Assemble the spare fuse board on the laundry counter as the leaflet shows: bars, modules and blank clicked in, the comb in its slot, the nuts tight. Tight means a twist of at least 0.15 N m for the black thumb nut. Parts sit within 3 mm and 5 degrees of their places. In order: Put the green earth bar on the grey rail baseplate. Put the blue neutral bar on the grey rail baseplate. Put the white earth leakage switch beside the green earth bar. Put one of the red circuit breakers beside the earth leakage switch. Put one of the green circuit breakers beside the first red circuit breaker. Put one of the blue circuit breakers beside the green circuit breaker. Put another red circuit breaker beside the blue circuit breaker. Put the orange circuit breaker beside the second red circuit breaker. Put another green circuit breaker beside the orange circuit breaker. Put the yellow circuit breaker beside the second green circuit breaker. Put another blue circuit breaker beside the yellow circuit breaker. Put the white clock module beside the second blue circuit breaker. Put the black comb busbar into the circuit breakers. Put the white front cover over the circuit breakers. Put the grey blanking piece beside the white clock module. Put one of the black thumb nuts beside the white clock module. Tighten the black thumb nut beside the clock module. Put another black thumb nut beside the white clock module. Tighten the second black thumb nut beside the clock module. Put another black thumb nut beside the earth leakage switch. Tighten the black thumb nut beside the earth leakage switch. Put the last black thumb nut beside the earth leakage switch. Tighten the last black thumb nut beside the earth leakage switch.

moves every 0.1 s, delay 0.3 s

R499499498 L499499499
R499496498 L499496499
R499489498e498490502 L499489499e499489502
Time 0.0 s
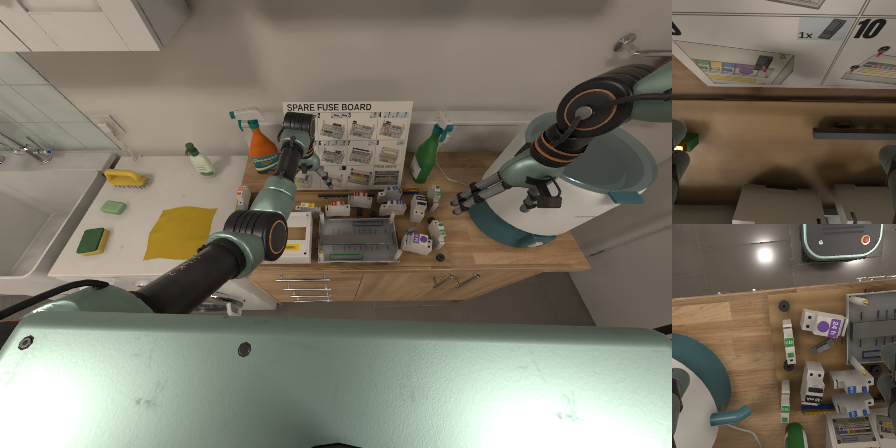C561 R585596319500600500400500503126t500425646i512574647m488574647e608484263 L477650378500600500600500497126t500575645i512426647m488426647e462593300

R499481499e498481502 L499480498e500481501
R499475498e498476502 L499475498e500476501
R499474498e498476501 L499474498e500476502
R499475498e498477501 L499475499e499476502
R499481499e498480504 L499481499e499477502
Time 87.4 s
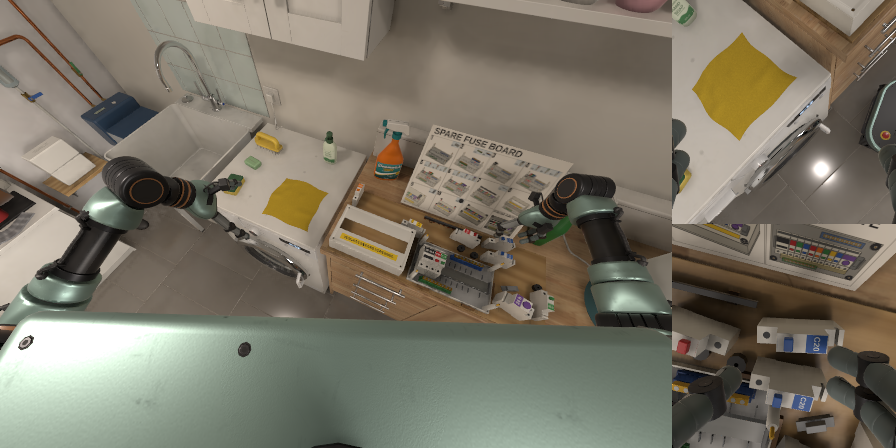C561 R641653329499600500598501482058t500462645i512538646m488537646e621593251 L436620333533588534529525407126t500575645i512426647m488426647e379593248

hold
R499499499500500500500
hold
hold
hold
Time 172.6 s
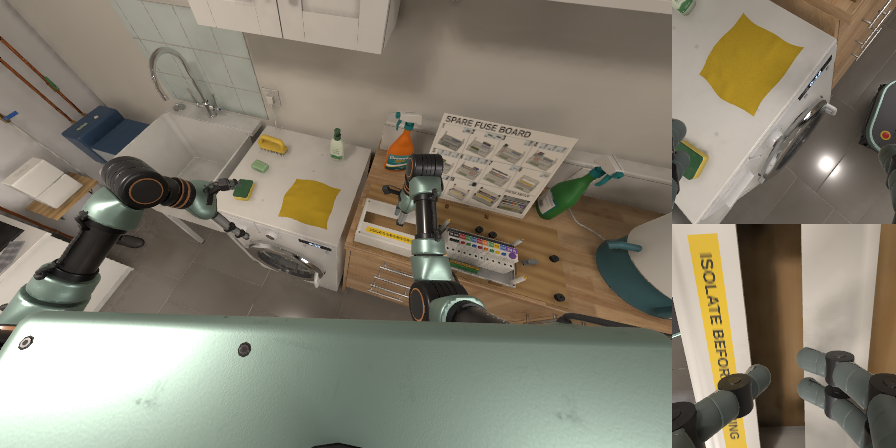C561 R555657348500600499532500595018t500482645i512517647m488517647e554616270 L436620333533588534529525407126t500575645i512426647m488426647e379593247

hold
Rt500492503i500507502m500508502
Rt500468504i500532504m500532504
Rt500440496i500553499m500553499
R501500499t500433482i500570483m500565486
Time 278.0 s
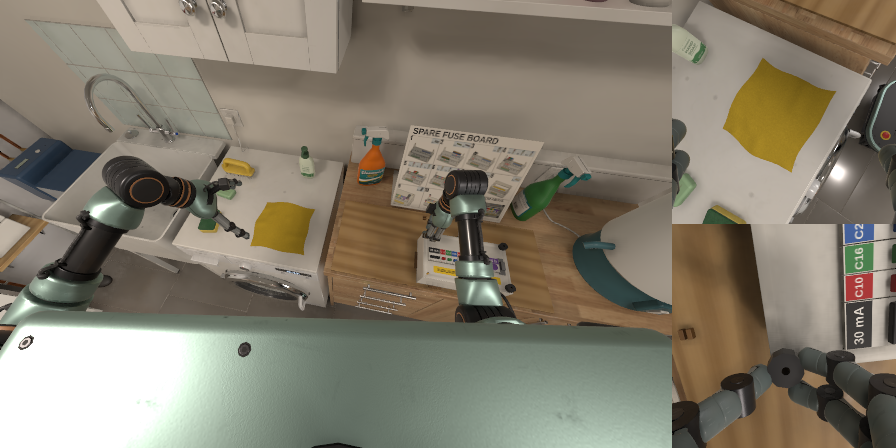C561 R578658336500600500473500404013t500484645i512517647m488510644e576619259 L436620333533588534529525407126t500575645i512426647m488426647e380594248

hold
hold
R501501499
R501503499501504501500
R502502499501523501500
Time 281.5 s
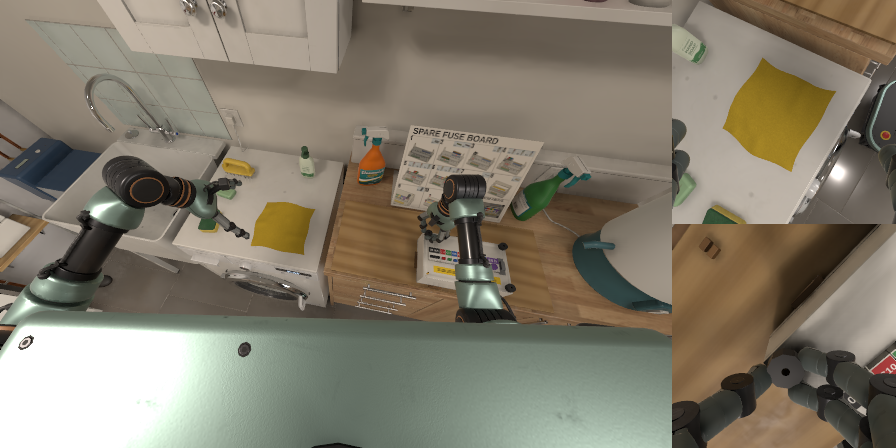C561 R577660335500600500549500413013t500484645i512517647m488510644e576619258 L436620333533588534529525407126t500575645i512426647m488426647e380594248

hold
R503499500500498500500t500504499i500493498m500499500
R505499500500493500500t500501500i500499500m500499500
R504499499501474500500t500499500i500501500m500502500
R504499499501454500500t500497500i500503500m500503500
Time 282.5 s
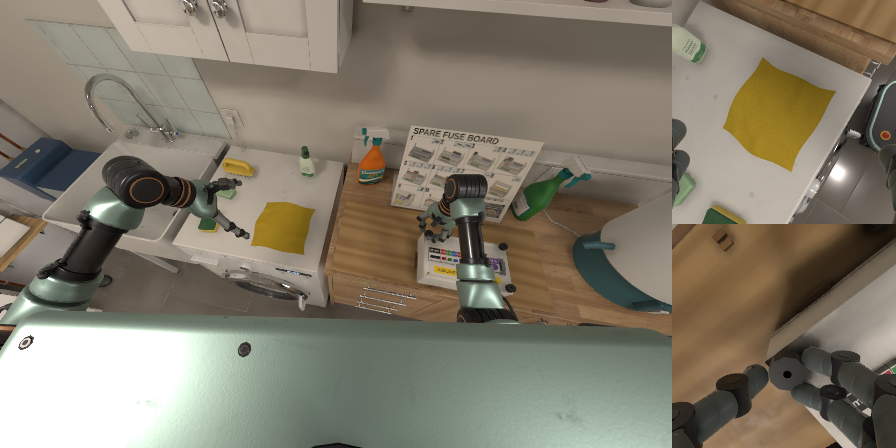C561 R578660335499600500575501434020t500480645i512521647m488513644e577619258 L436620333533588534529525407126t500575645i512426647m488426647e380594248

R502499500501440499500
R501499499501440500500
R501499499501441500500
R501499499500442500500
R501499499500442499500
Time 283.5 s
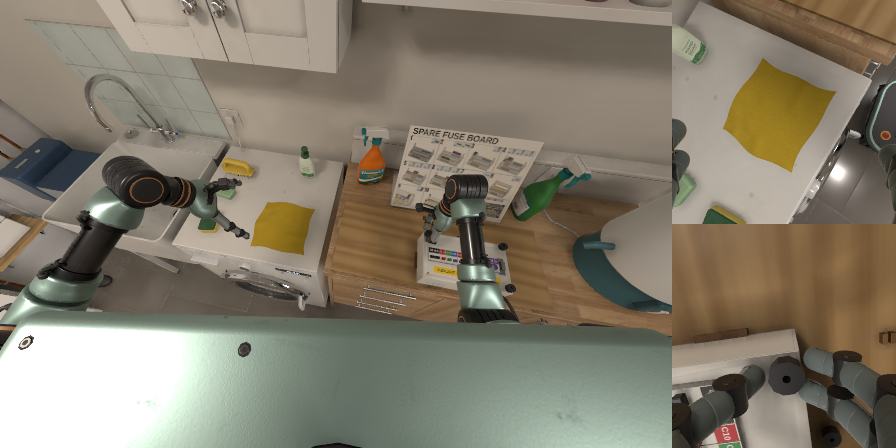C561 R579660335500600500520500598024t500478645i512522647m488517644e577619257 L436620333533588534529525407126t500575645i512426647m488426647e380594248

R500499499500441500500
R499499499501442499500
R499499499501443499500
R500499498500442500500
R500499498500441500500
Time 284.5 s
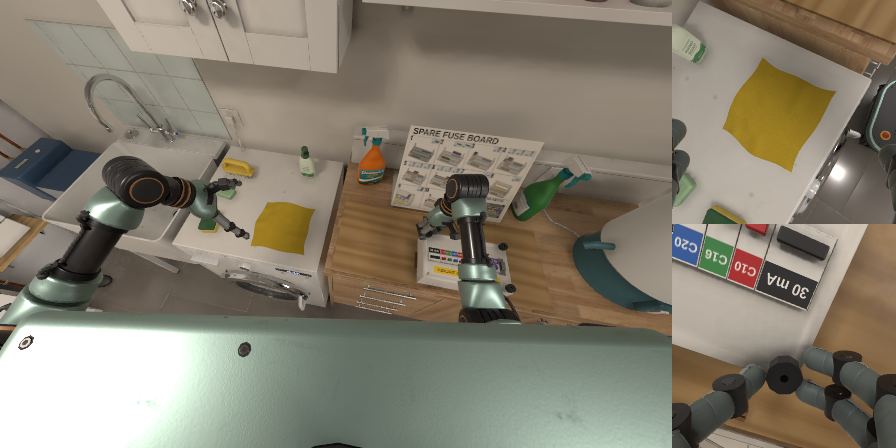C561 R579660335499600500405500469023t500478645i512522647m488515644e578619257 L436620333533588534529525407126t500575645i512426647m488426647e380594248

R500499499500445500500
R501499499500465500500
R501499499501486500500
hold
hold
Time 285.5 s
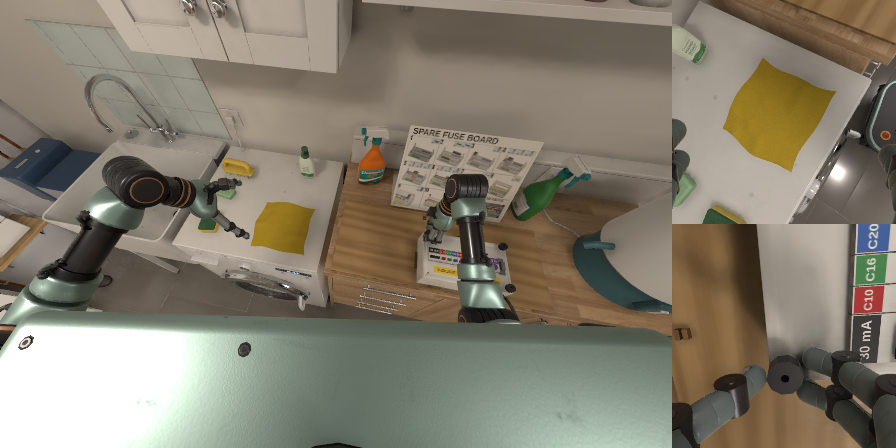C561 R579660336500600500478500402021t500480645i512520647m488517645e578619258 L436620333533588534529525407126t500575645i512426647m488426647e380594248

R501499498500546500500t500506498i500495498m500494498
R502499498500555501500t500503499i500498499m500498499
R502499498500558501500t500504499i500497500m500498500
R501499497499558500500t500505499i500496499
R501499497499557500500t500506498i500495498m500497499
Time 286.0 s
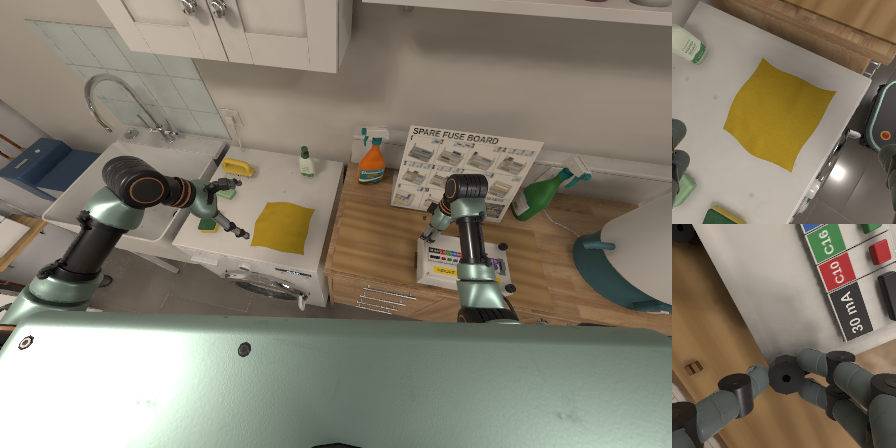C561 R579660336500600500436500423017t500482645i512517646m488517646e577619258 L436620333533588534529525407126t500575645i512426647m488426647e380594248

R500499497500558501500t500507498i500494498m500496499
R500499497500559501500t500508497m500495498
R500499497500557500500t500509497i500493498
R499499497499558500500
R499499498500558501500i500492498m500494499
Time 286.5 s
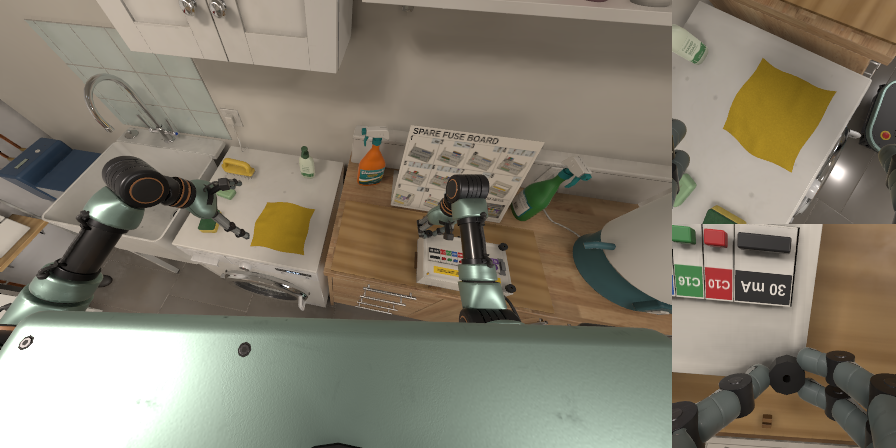C561 R579660335500600501401500516017t500483645i512517646m488516646e578619257 L436620333533588534529525407126t500575645i512426647m488426647e379594247

R499499498500558501500
R499499498500558500500
R498499498500558500500
R498499499500558501500
R499499499500559501500
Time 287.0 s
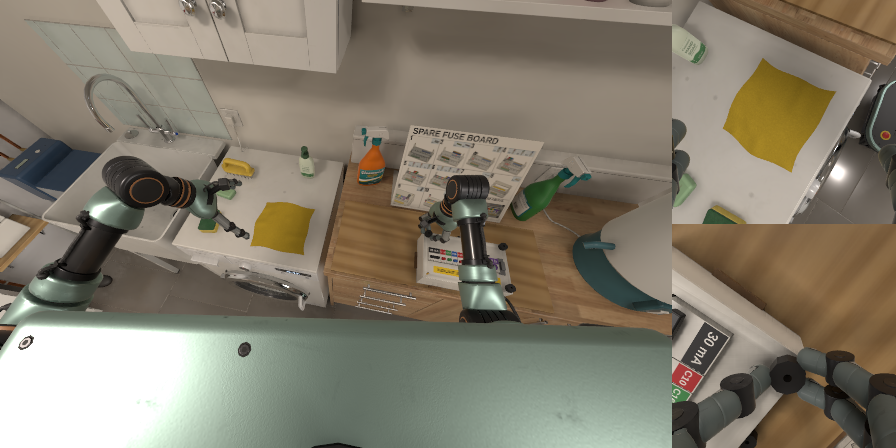C561 R579660335500600500463500593016t500483645i512517647m488516646e578619257 L436620333533588534529525407126t500575645i512426647m488426647e379594248

R499499499500557501500
R499499500500559500500
R499499500499558500500
R499499500500558501500
R500499500500558501500
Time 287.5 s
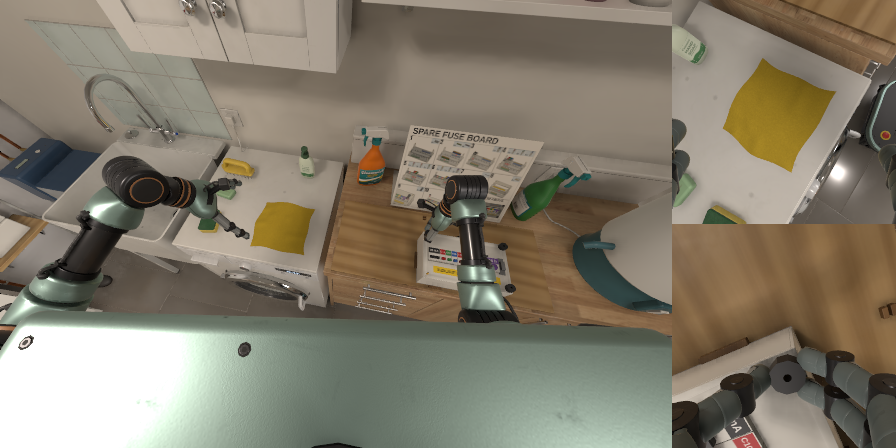C561 R578660335500600501561500579016t500483645i512517647m488516646e577619257 L436620333533588534529525407126t500575645i512426647m488426647e379594248

R500499500500558500500
R500499500500558500500
R500499500500557500500
R501499500500558501500
R501499500500557501500
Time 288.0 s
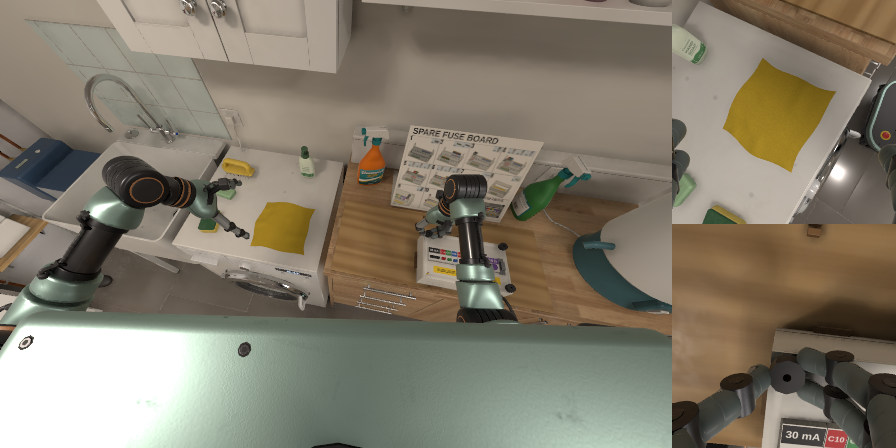C561 R578660335500600500599500487016t500483645i512517647m488516646e577619257 L436620333533588534529525407126t500575645i512426647m488426647e379594248

R501499500500558500500
R501499499500554500500
R501499499500535500500
R501499499500514500500t500507497i500494498m500495498
Rt500506498i500495498m500497498
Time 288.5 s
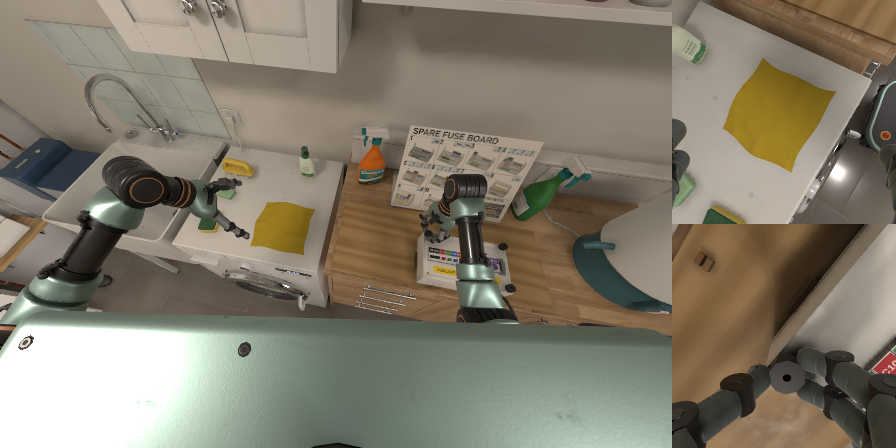C561 R578660336500600500540500408016t500483645i512517647m488516646e577619258 L436620333533588534529525407126t500575645i512426647m488426647e379594248

hold
R501499499500499500500t500505499i500496499m500498499
R501499499500498500500t500502500i500499500m500499500
R501499498500493500500t500499500i500501500m500500501
R501499498500474500500t500498499i500502500m500502500
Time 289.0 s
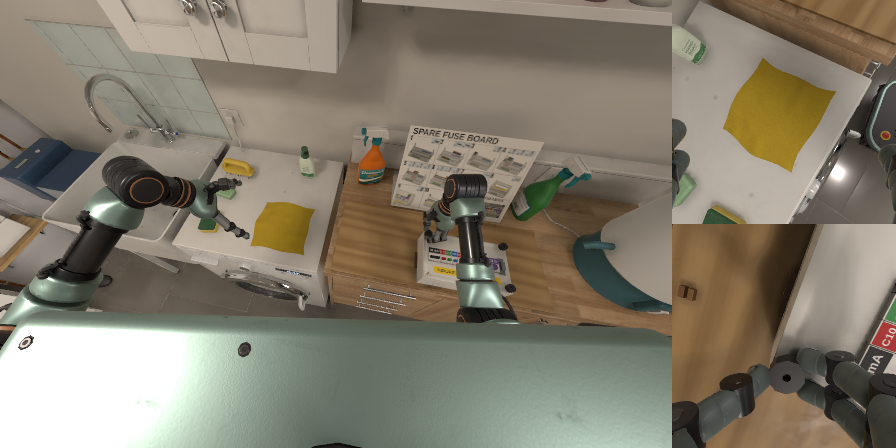C561 R578660336500600500520500402017t500483645i512517647m488516646e577619258 L436620333533588534529525407126t500575645i512426647m488426647e379594248

R500499498500454500500t500497499i500503500m500503500
R500499498500444500500t500497500i500504500m500504500
R500499499501442500500
R500500499501441500500i500501500m500502500
R500500498500441500500t500499500
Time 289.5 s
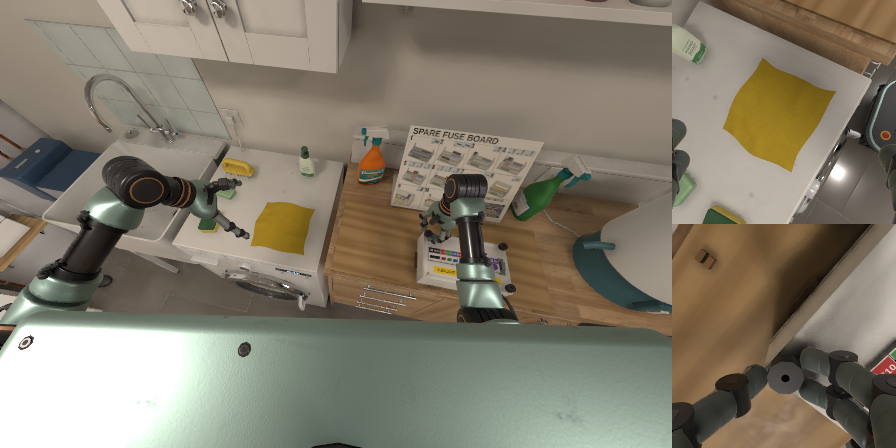C561 R578660335500600500561500421022t500480645i512520647m488518646e577619258 L436620333533588534529525407126t500575645i512426647m488426647e379594248

R500499498500442500500m500501500
R500499498500442500500
R501499498501441500500
R501499498501442500500
R501499498501442500500
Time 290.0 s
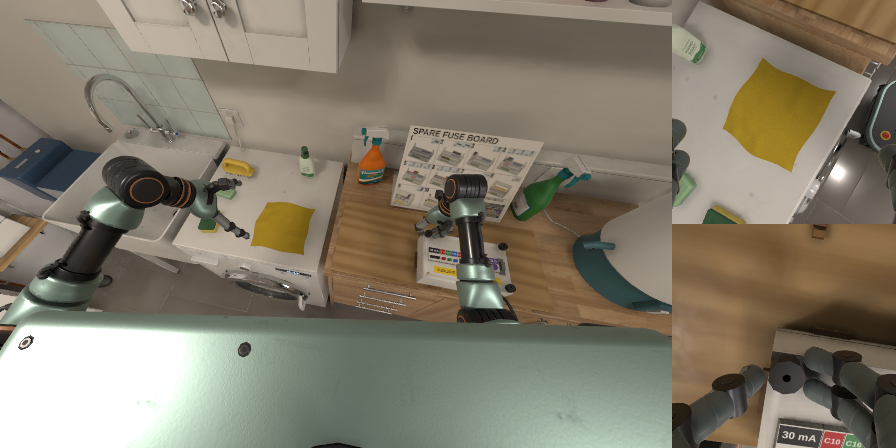C561 R578660335500600500599500512026t500478646i512522647m488521646e577619258 L436620333533588534529525407126t500575645i512426647m488426647e380594248

R501500499500443500500
R501500499500441499500
R501499499500442499500
R501499498500441500500
R501499499500441500500
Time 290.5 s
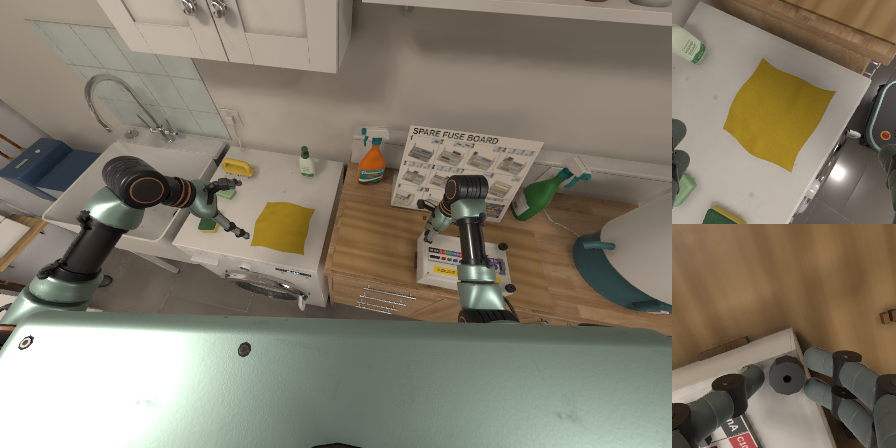C561 R579660335500600500540500592027t500478646i512522647m488521646e578619257 L436620333533588534529525407126t500575645i512426647m488426647e379594248

R501499499501442500500
R501499500501442500500
R501499499500442500500
R501499500500441500500
R501499500500443500500
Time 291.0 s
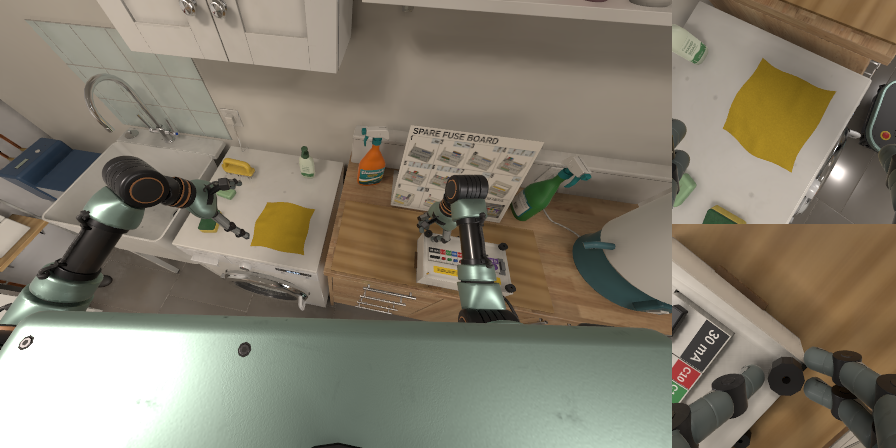C561 R579660335500600500440500580027t500478646i512522647m488521646e578619257 L436620333533588534529525407126t500575645i512426647m488426647e380594248

R501499500501442500500
R500500499501442500500
R500500499501441499500
R500499500500441499500
R500499500500442500500
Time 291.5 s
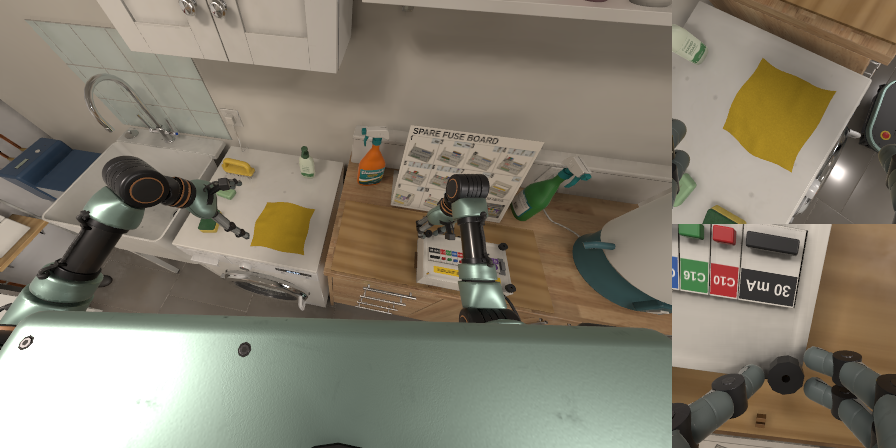C561 R579660335499600500401499489027t500478646i512522647m488521646e578619257 L436620333533588534529525407126t500575645i512426647m488426647e380594248

R500499500500442500500
R500499499501446500500
R500499499501465500500
R500499499500486500500
hold
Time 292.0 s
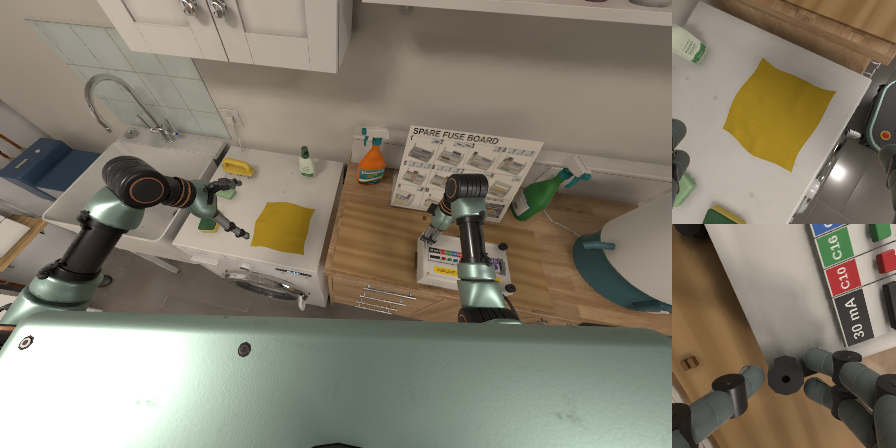C561 R579660336500600500460500409027t500478646i512522647m488521646e578619258 L436620333533588534529525407126t500575645i512426647m488426647e380594248

hold
R501500499501502500500t500504500i500495500m500496500
R501500499501503500500t500505500i500494500
R501499499500505500500t500505500i500494500m500495500
R501499499500509500500t500501500i500498500m500499500
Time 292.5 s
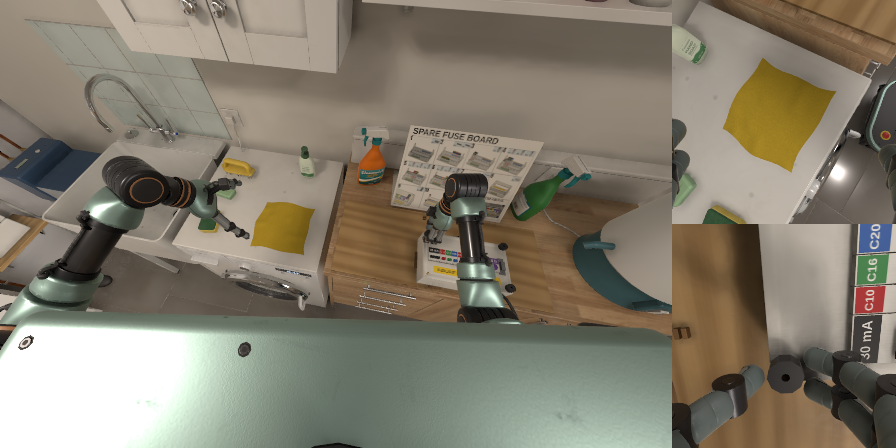C561 R579660336500600500480500402026t500478646i512521647m488521646e577619258 L436620333533588534529525407126t500575645i512426647m488426647e380594248

R501499499500526500500t500504498i500496498m500497499
R501499498500545500500t500507497i500494497m500496498
R501499498500555501500t500505498i500496498
R501499498500558501500t500506498i500496499
R500498498499558500500t500507498i500495499m500496499
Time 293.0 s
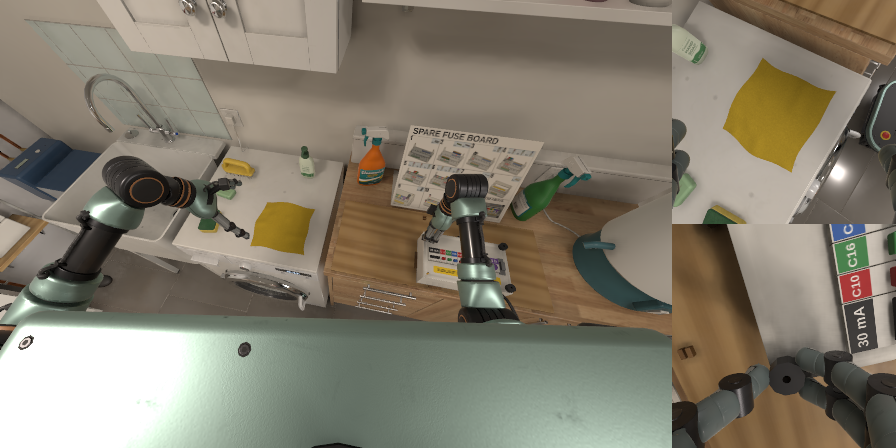C561 R579660336500600500454500411017t500483645i512516647m488517646e578619258 L436620333533588534529525407126t500575645i512426647m488426647e379594248

R500498498499558500500i500494498m500495499
R500499498500559500500t500508497m500494498
R500499498500558500500
R500499498500558501500t500509497i500493498m500494498
R500499498500558501500
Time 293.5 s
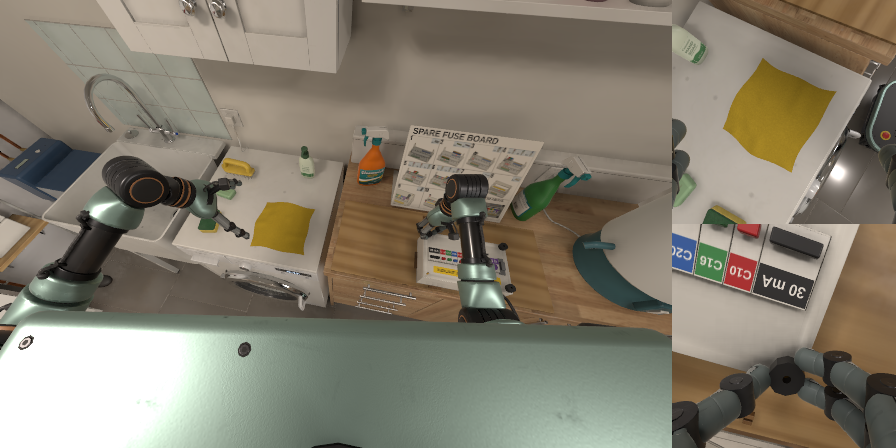C561 R579660335500600500400500494015t500483645i512515647m488516646e578619257 L436620333533588534529525407126t500575645i512426647m488426647e379594248

R500498498500558500500
R499498498500558500500
R499499499500557500500
R499499499500557501500
R499498499500557501500
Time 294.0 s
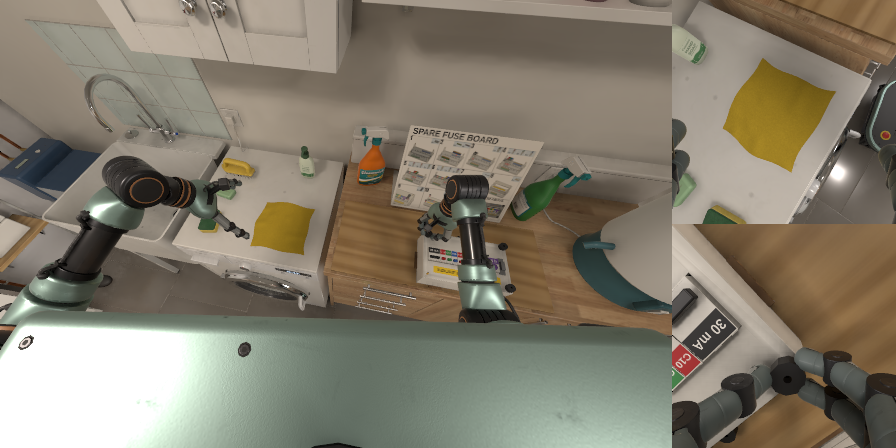C561 R579660335500600500445500584015t500484645i512515647m488516646e578619257 L436620333533588534529525407126t500575645i512426647m488426647e379594248

R500499499500559500500t500508497
R500499499500557500500i500492497
R500498499500557500500
R500499499500558501500
R500499500500558501500
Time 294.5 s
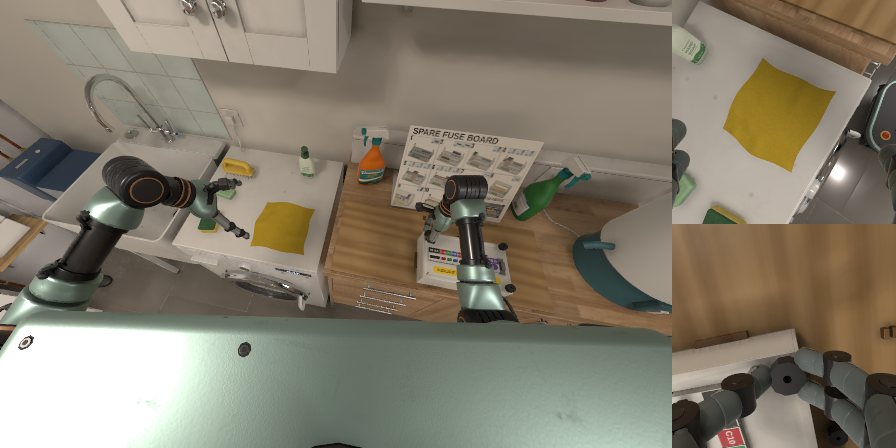C561 R578660335500600500543500590015t500484645i512515647m488516646e577619257 L436620333533588534529525407126t500575645i512426647m488426647e379594248

R500498499500559500500i500493497
R500498499499559500500
R500499499500558500500
R501499499500559500500i500492497
R501498499500559501500
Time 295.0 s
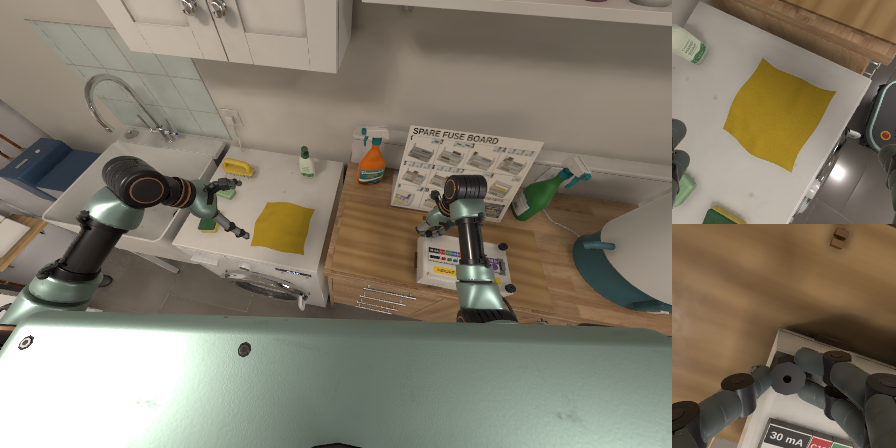C561 R578660335500600500600500509015t500484645i512515647m488516646e577619257 L436620333533588534529525407126t500575645i512426647m488426647e379594248

R501498499500558501500
R501498499500558500500
R501498499500555500500
R500498499500534500500
R500498499500514500500t500506498i500495498m500496499
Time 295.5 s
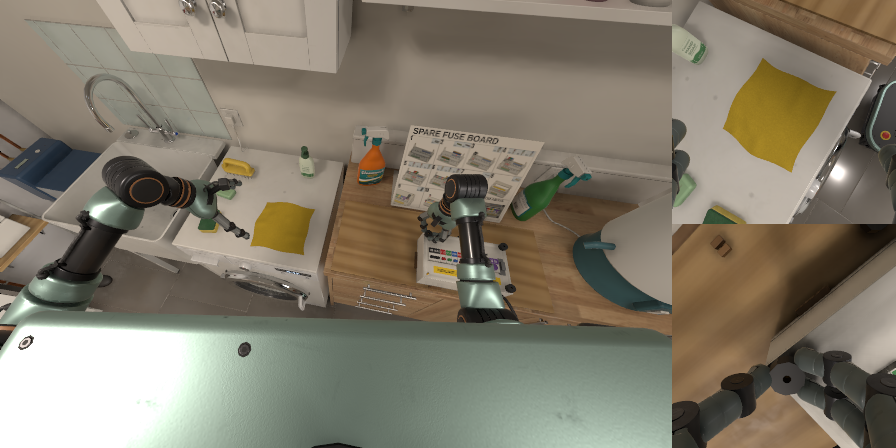C561 R578660335500600500557501418015t500484645i512515646m488516646e577619257 L436620333533588534529525407126t500575645i512426647m488426647e379594247

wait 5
R499498499
hold
hold
R499498498500498500500t500503499i500497499m500498499
R499498498500493500500t500499500i500499500m500499500
R499498498500474500500t500498500i500501500m500502500
